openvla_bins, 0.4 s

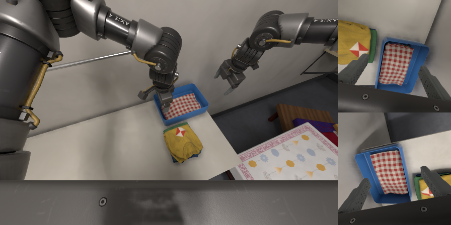R 269 -144 640, -9 36 93, 36 88 -31, 96. L -34 -56 580, -8 35 93, -36 -88 30, 96. Base. Head 0 56. Camera 759, 0 -56 -83

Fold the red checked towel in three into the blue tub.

142 130 108 132 128 129 229 121 132 106 130 127 129 231 128 128 128 128 128
